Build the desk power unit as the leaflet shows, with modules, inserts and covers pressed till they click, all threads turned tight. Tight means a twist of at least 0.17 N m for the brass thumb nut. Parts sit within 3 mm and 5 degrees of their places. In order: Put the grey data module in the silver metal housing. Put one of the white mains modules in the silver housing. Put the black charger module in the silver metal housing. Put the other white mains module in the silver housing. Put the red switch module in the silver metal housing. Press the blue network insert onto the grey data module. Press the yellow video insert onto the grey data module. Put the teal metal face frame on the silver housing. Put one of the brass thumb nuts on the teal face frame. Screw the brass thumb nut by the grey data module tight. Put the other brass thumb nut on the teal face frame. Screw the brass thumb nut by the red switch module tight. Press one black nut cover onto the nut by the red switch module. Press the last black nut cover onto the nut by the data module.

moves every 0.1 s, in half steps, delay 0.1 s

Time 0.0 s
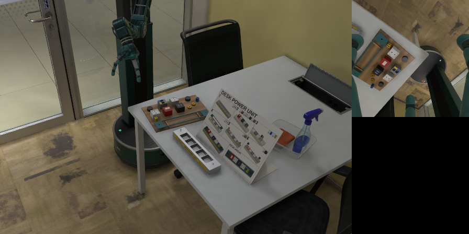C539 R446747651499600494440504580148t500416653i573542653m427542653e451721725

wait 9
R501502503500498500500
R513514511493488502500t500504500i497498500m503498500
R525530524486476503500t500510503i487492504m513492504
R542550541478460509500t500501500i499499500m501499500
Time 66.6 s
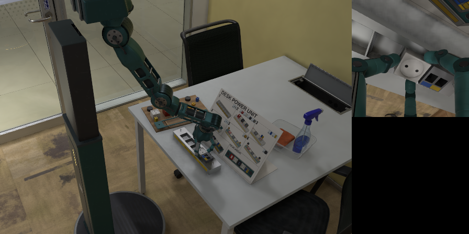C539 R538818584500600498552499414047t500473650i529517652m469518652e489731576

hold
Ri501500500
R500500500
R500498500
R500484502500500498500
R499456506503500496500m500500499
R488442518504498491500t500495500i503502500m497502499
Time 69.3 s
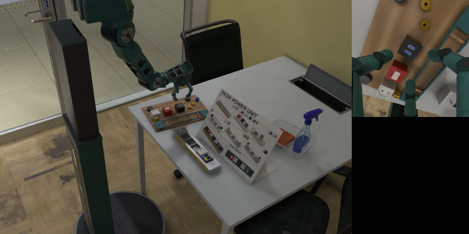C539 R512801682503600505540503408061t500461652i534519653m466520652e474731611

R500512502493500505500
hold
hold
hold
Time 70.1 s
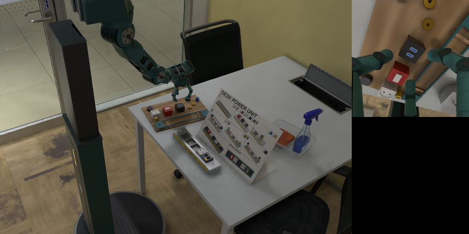C539 R512806682500600500539500408061t500461652i534519653m466520652e478727618

R500524500e498528500
R500512500e500514500
hold
hold
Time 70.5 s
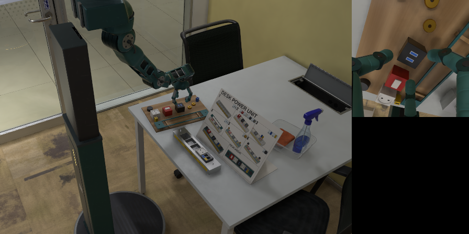C539 R512810682500600500539500408061t500461652i534519653m466520652e478733618

hold
R500508500500502500500
R500516500
R500526500500504500500
R500532500
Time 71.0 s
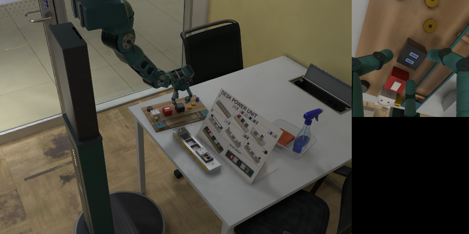C539 R512812682500600500538500408061t500461652i534519653m466520652e478732618

R500532500
R500528500
R500520500
R500512500
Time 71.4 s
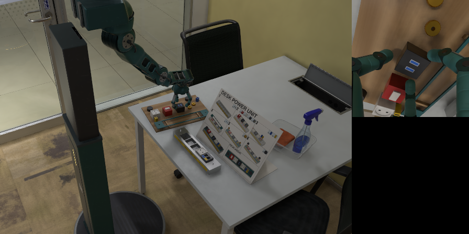C539 R512819682500600500537500407061t500461652i534519653m466520652e481729621

R500504500
hold
hold
Rt500502501i497498500m502499501
Rt500507501i492496500m506496501
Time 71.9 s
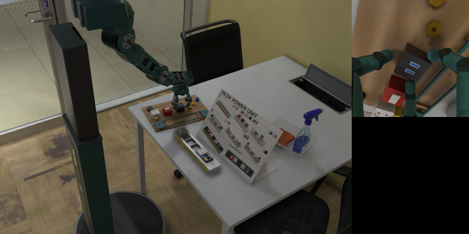C539 R512819682500600500537500407061t500461652i534519653m466520652e482728622

Rt500511500i489494500m510494500
Rt500513500i489494500m511494500
Rt500502499i497498499m504498499
Rt500505497i488493494m513492494
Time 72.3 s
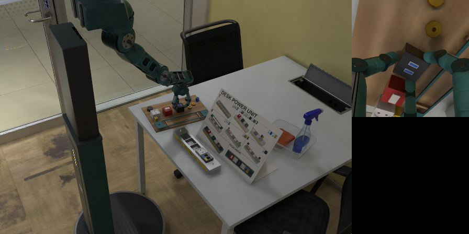C539 R512819682500600500537500407047t500471653i528516654m470517654e482728622

Rt500514492i476486487m524486487
Rt500520490i470483483m530483483
Rt500518492
Rt500516493
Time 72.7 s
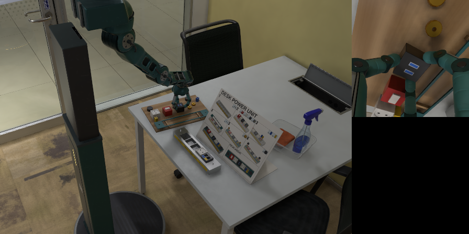C539 R512820682500600500537500407043t500474650i527516652m472516652e482728622

hold
hold
R500496500
R500490500
R500480500
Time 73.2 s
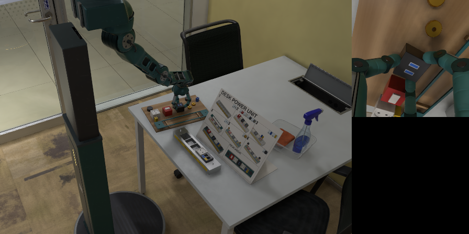C539 R512819682500600500537500407043t500474650i527516652m472516652e481729622

R500470500
R500456500
R500450500
R500456500
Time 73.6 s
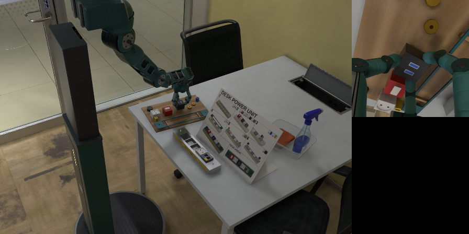C539 R512813682500600500537501407043t500474650i527516652m472516652e478732618

R500468500
R500482498i470484484m530484485
Ri470484484m530484485
Ri470484484m530484485
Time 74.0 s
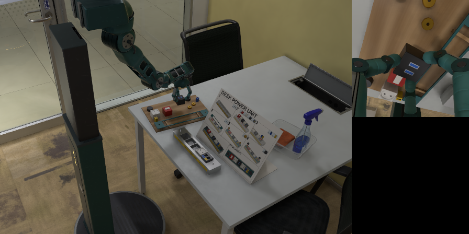C539 R512806682500600500537500407043t500474650i527516652m472516652e477734616

Ri470484483m530484484
R500498502i470484483m530485484
R500490502i470484484m530485485e498490500
R500476500i470485484m530485485e498476500
R500466500i470485484m530485485e498466500
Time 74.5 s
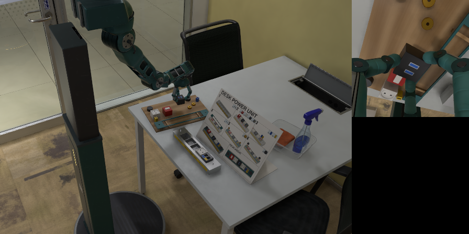C539 R512805682500600500537500407043t500474650i527516652m472516652e477734616

R498470500i470485484m530485485e498468500
R498484500i470485484m530485485e498482500
Ri470485484m530485485
Ri470485484m530485485
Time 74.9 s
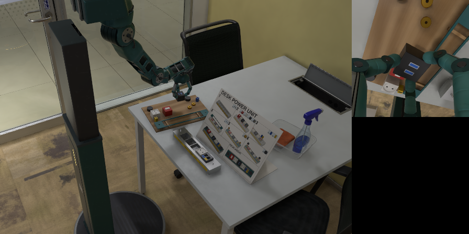C539 R512799682500600500537500407043t500474650i527516652m472516652e477728616

Ri470485484m531485485
Ri470485484m531485485
R500498498i470485484m531485485
R501500484507498497500t500515494i470485484m531485485
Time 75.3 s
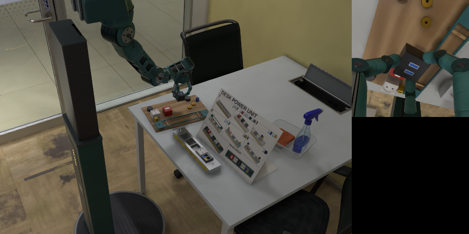C539 R512799682500600500537500407043t500474650i527516652m472516652e477728616

R501500464516496493500i469485484m531485485
R497500430529492487500i469485483m531486484
R495494401538488481500i469485483m531486484
R490490382534486480500i469486483m531486484
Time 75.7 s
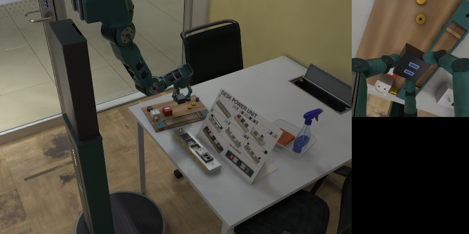C539 R512799672506599516541512410043t500474650i527516652m472516652e471735605

R489488378525484486500i469486483m531486484
R492490380510484500500i469486483m531486484
R496492385498484510500i469486483m531486484
R505492387492486511500i469486483m531486484
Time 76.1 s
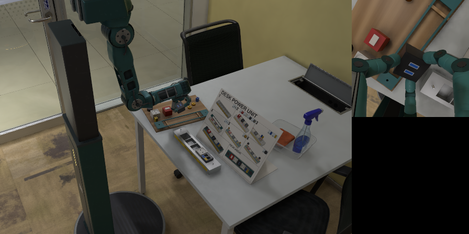C539 R510796647509594531552522418043t500474650i527516652m472516652e456741586

R516494387489490502500i469486483m531486484
R532494388491498482500i469486483m531486484
R543496394492504466500i469486483m531486484
R550496398484508466500i469486483m531486484
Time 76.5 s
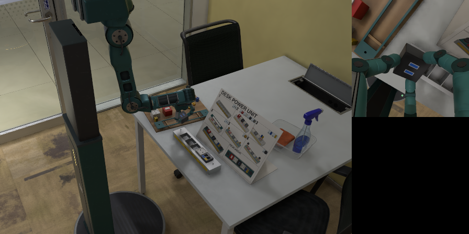C539 R515795624513595528557515419043t500474650i527516652m472516652e453742582

R556498401476508475500i469486483m531486484
R559502405471508494500i469486483m531486484
R560508412469508512500i469486483m531486484
R550528432473506525500i469486484m531487484
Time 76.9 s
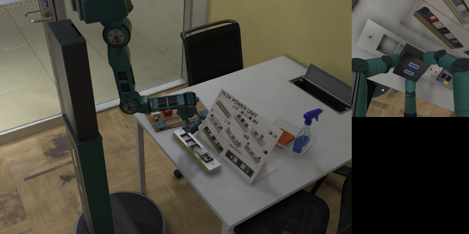C539 R527795603526596511554496416043t500474650i527516652m472516652e453742580

R533550457479502533500i469487484m532487484
R514552480488500530500i469487484m532487484
R505540495493500523500i469487484m532487484
R500522500i469487484m532487484
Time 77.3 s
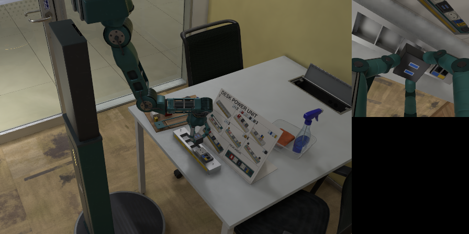C539 R532804595505600499553497416043t500474650i527516652m472516652e471738580

R500508502499500504500i469487483m532487484
R498500500i469487483m532487484
Ri469487483m532487484
Ri469487484m532487484
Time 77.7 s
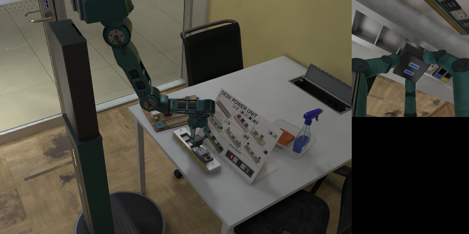C539 R532806595502600498553498416043t500474650i527516652m472516652e476737580

R500506500i468487484m532487484
R500512502i468487484m532487484
R500518500i468487483m532487484
R500520500i468487483m532487484
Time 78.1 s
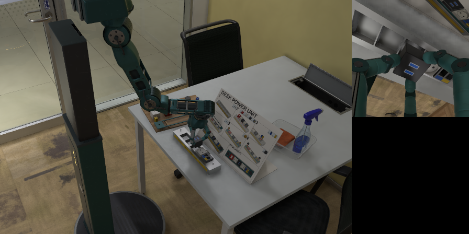C539 R532808595501600498553498416043t500474650i527516652m472516652e476737580

R498518500i468487483m532487484
R500514500t500514494i468487483m532487483
Ri468487483m532487483
Ri468487483m532487483
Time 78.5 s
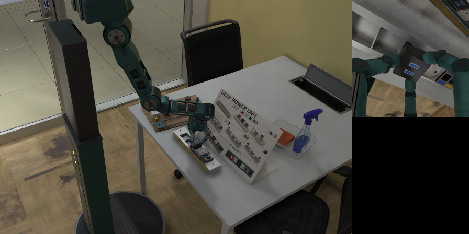C539 R532812595501600498553498416043t500474650i527516652m472516652e476737580

Ri469487484m532487484
Ri469487484m532487484
Ri468487483m532487484
R500502500i468487483m532487483
R500504500500500502500i468487483m532487483
R500506500i468487484m532487484
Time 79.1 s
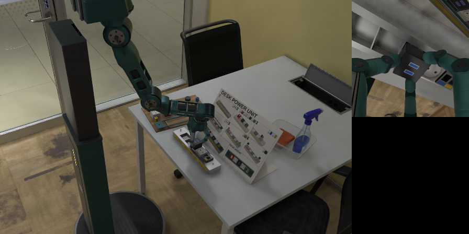C539 R532812595501600498553498416043t500474650i527516652m472516652e477736580

R500508500i469487484m532487484
R500510502i468487484m532487484
R500510500i468487483m532487483
R500510500i468487483m532488484
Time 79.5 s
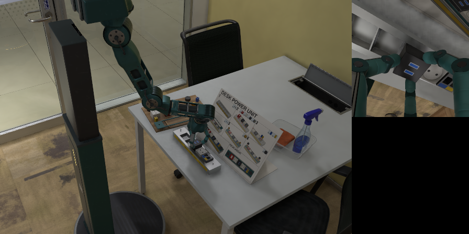C539 R532814595501600498553498416043t500474650i527515652m472516652e478736580

R500510500i468487484m532487484
R500510502i468487483m532488484
R500512502i468487483m532488484
Ri468487483m532488484
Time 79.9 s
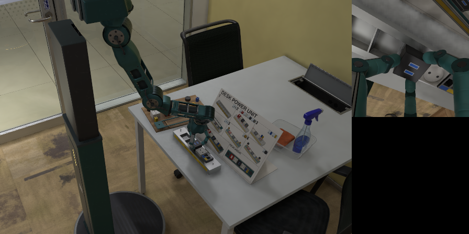C539 R532816595501600498553498415043t500474650i527515652m472516652e478736580

Ri468487483m532487484
Rt500513495i467487483m532488484
R500502500i467487483m532488484
Rt500516493i464485480m536485480
R500506500t500519492i462484477m539483478
R500510502t500519491i461483476m539483477
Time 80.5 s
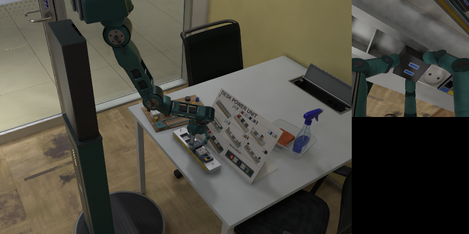C539 R532816595501600498554498416043t500474650i527515652m472516652e479736580

R500512500i461483476m539483476
R500514500i461483476m539483476
R500518500i461483476m539484478
R500520502i462484477m538484479
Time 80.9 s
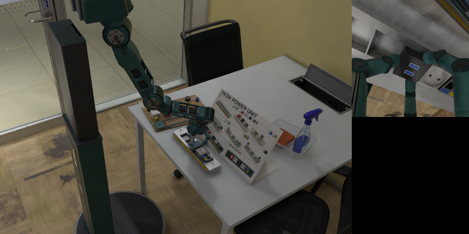C539 R532817595501600498553498416042t500475650i527515652m472516651e480735580

R500522502t500518492i462484477m538484478
R500520500i461483476m538484478
Rt500522489i466480479m535480479
hold
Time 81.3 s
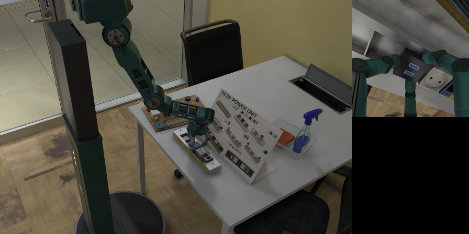C539 R532819595501600498553498415042t500475650i526515651m472516651e480735581

hold
R506502501
hold
hold
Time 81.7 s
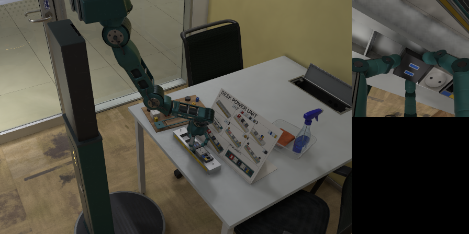C539 R532819595501600498553498415042t500475650i526515651m472516651e480735581

R504504501500500498500
R500500500500500500500
hold
hold
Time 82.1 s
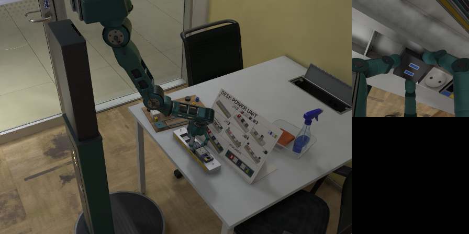C539 R532818595501600498553498415042t500475650i527515651m472516651e480735580

hold
hold
R500500500
hold
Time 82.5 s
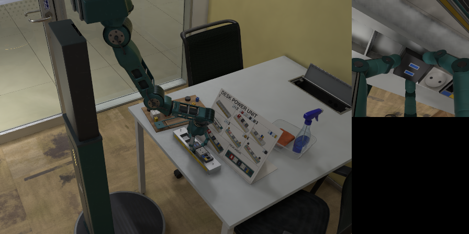C539 R532819595501600498553498415042t500475650i527515651m472516651e480735580

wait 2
Rt500514494i476486489m525486489
Rt500503498i494496498m506496498
Rt500499500i501500500m499500500
Rt500499500
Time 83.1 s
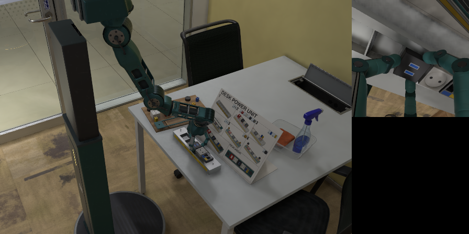C539 R532818595501600498553498415043t500474650i527516652m471517652e480735580

Rt500499500i501500500m499501500
Rt500498500i501501500m499501500
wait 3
R500500500i501501500
R500490502
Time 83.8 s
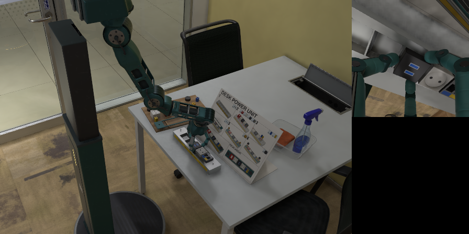C539 R532818595500600498553498416049t500471650i529517652m469518652e480735580

R501466504500500498500
R499446514503500496500t500495501i503502500m497502500
R490446539504502491500t500492501
R482460564507504485500t500492502m498501501
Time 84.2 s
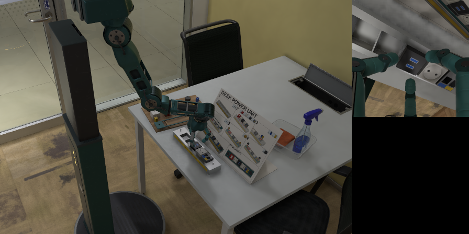C539 R532811597503600499553498415054t500469651i532518652m467519652e476737581

R473476586512504480500t500494501
R467484599517504477500t500497501
R458488602520504479500i501501501
R452490599521504484500
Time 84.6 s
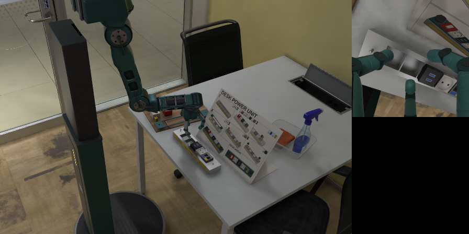C539 R526805616517598508550498414061t500462652i533519652m466520653e462741583

R447490594523504488500
R442490591520502494500
R436490589516502501500
R430490586513502509500
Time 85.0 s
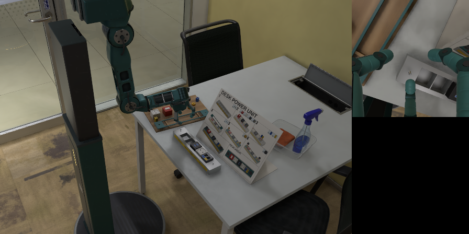C539 R514803636524595520548506413062t500461652i534520653m466520653e450742582

R426492579505504515500
R422490577501504518500
R417490572494504519500
R414490565488504518500
